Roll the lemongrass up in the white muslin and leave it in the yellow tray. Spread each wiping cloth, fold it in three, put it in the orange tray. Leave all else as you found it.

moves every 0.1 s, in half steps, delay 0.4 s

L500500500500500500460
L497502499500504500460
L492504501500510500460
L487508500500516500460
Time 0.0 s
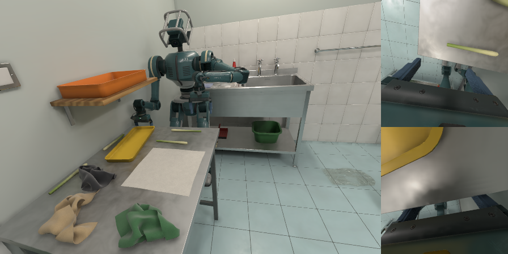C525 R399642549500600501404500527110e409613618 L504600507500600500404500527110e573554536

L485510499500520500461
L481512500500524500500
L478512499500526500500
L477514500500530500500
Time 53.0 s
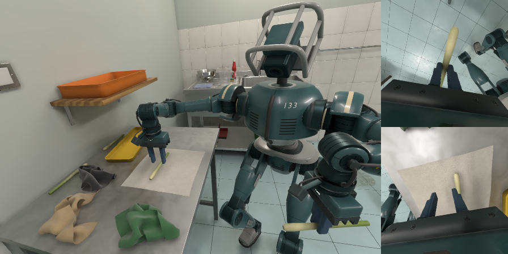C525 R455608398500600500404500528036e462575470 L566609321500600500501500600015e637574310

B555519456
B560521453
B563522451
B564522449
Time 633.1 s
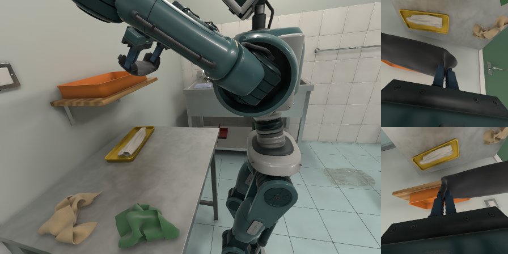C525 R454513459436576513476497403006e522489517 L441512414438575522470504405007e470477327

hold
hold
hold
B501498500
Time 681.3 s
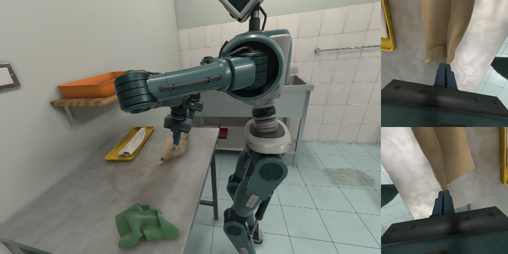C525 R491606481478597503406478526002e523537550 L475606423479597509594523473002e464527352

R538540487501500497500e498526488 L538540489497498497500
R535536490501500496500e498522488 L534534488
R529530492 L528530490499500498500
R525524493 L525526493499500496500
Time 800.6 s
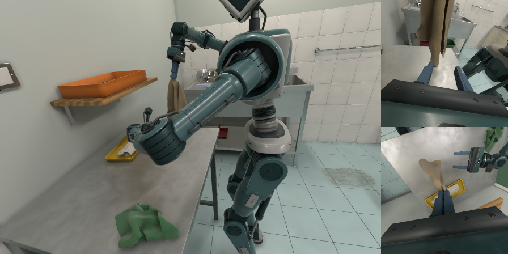C525 R474538469476595481471474408003e520498546 L468589440553531579583500445050e478550336

hold
hold
hold
hold
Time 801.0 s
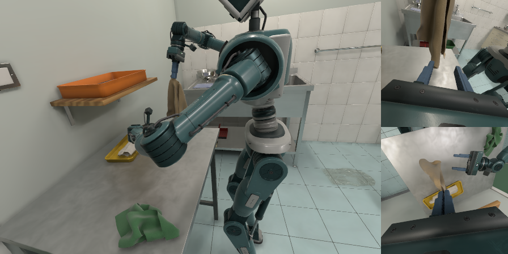C525 R474538469476595480474474407003e520499546 L469589441553531579583500445050e478550336

hold
L504500505500500500492
L508500512
L513500519500500500492
L513500521500500500492
L514502523
L517502526500500500492
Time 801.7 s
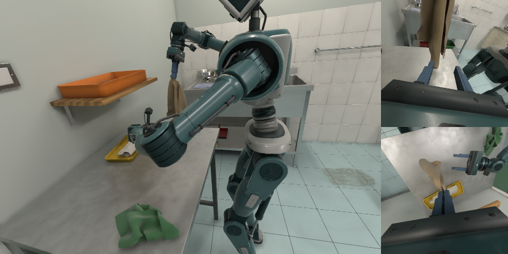C525 R474538469476595481474474407003e520499546 L469589442552531579583500445042e478551336

L518502528
L517502526
L517506526
L517508526
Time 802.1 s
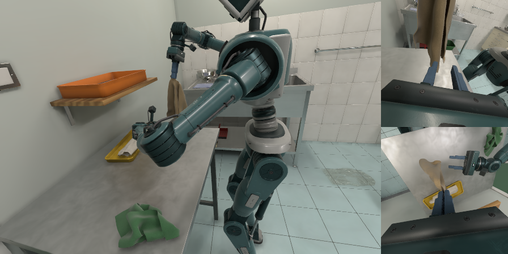C525 R474538469476595481474475407003e520499546 L473589447553531579583500445026e477552339

L517510524
L517510524500500500497e493504517
L516510522500500500497
L513508521
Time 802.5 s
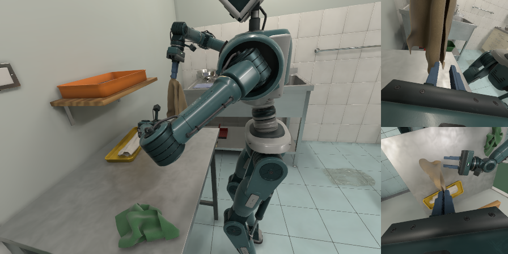C525 R474538469476595481474474407003e520499546 L476590453553531579583500445026e476554342

L511508515
L508504512
hold
hold
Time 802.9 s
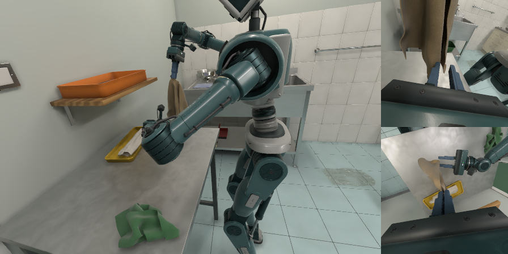C525 R474538469476595481474474407003e520499546 L480592457553531579583500445023e475556345

hold
hold
hold
hold
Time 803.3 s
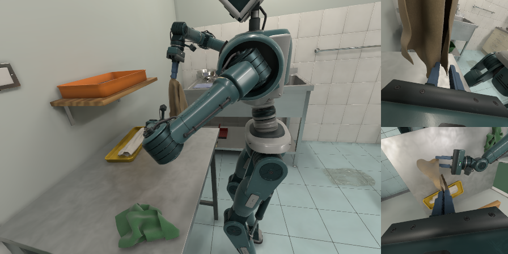C525 R474538469476595481474474407003e520499546 L481593459553531579583500445023e475556347

hold
hold
hold
hold
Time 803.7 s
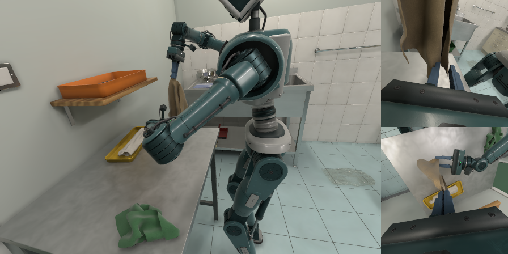C525 R474538469476595481474474407003e520499546 L481593459553531579583500445023e475556346

hold
hold
hold
hold
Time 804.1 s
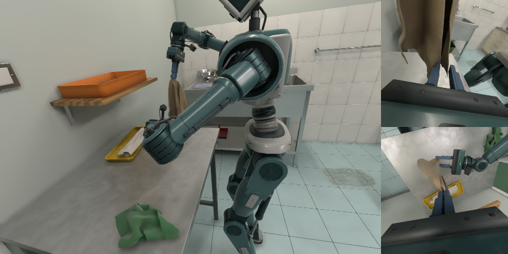C525 R474538469476595481474474407003e520499546 L481593459553531579583500445023e475556346

hold
L503502501500500500492
L504504501
L507504502500500500492
L507502502
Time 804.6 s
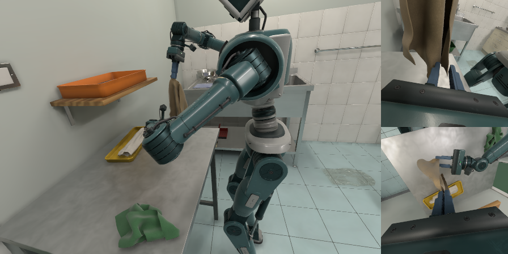C525 R474538469476595481474474407003e520499546 L481593459553531579583500445023e475556346

L505502502500500500497
L504502501
L503502501500500500497
L502500499
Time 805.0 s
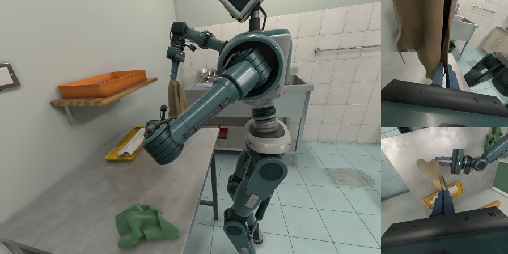C525 R474538469476595481474474407003e520499546 L482593459553531579583500445009e475557347

hold
hold
hold
hold
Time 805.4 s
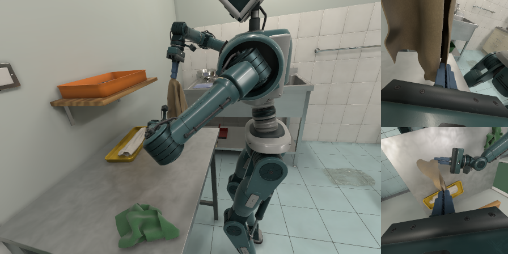C525 R474538469476595481474474407003e520499546 L482594460553531579583500445002e475557347

hold
hold
hold
hold
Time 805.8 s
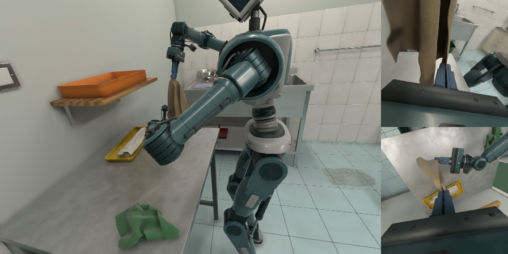C525 R474538469476595481474474407003e520499546 L482594459553531579583500445002e476557346

hold
R502502499500504500500 L498498494498498501500
R503502501500510500500 L494494489495498504500
R503502501502512499500 L493490486493496504500
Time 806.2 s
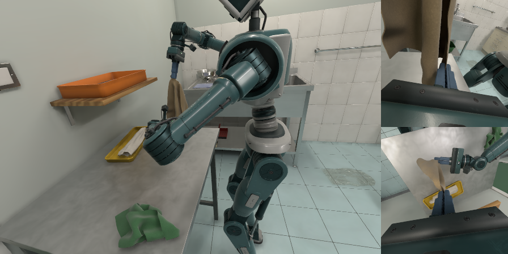C525 R474538469476595481474474407003e520499546 L482594459553531579583500445002e476557346

R503502503501512497500 L493490486491496505500
R503502501501514497500 L492490484489494506500
R503502503501516497500 L491488480489494506500
R505504502501518497500e503486497 L490486478489494506500e495462479
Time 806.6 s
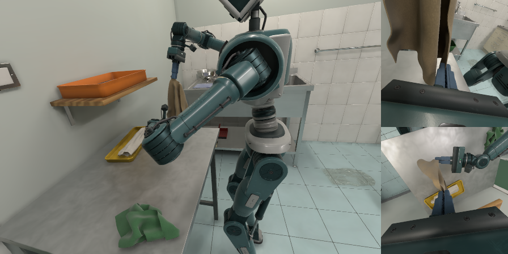C525 R474538469475595482468475409003e520498546 L481593458551534579584500446002e475554344

R505504502501520497500 L490486476487494506500
R505504502501522497500 L489484474486494509500
R505504502501524497500 L488484472486494509500
R505506502501524497500 L488482472486492509500
